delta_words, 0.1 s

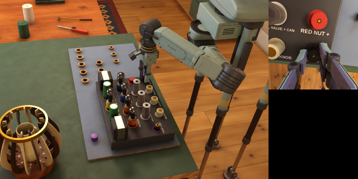R 104 869 1111, 0 100 0, -38 0 92, 22. Base. Camera 952, 4 65 76, 100 -6 0

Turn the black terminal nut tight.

R away 1 cw 28 close 11 B500500500
